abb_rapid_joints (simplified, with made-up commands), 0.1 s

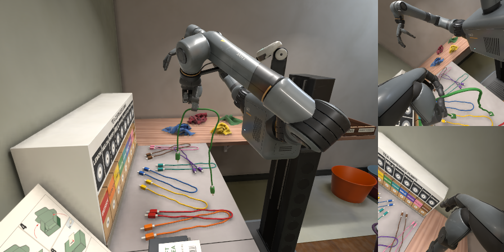R joints 102 106 -53 107 106 -96 31, 463 -347 503, 0 -1 -100, 100 0 0, 96, tips 17 -13 122, 29 106 123, 6 107 125, -18 107 121. L joints 91 87 -47 109 144 -88 -35, 433 182 388, 0 -1 -100, 8 100 -1, 0, tips 18 -33 107, 24 -50 109, 6 -44 65, -13 -42 58. Torso joints 554. Base. Camera 537 851 567, -12 -94 -33, -99 13 1
T_ROB_R: MoveAbsJ [102.1,105.9,-52.9,106.7,105.9,-95.9,31.1], v10, fine, tool0;
T_ROB_R: g_MoveTo 96.0;
T_ROB_R: Set_thumb [16.9,-12.7,121.9];
T_ROB_R: Set_index [29.1,106.0,123.5];
T_ROB_R: Set_middle [5.6,107.0,124.6];
T_ROB_R: Set_ring [-18.0,106.8,121.1];
T_ROB_L: MoveAbsJ [91.1,86.6,-47.4,109.4,144.0,-88.1,-35.3], v10, fine, tool0;
T_ROB_L: g_MoveTo 0.0;
T_ROB_L: Set_thumb [17.7,-33.0,107.1];
T_ROB_L: Set_index [24.2,-49.8,109.2];
T_ROB_L: Set_middle [5.6,-44.1,65.2];
T_ROB_L: Set_ring [-13.5,-42.2,57.9];
Set_torso [554.1];
Set_base [0.0,0.0,0.0];

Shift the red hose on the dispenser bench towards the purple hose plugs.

T_ROB_R: Set_thumb [16.8,-12.7,121.9];
T_ROB_R: Set_index [29.1,105.9,123.5];
T_ROB_L: MoveAbsJ [91.4,86.3,-47.4,109.2,144.0,-88.5,-34.9], v30, fine, tool0;
T_ROB_L: g_MoveTo 0.5;
T_ROB_L: Set_thumb [17.7,-37.4,105.7];
T_ROB_L: Set_index [24.2,-44.9,106.2];
T_ROB_L: Set_middle [5.6,-44.1,65.1];
T_ROB_L: Set_ring [-13.4,-42.3,57.8];
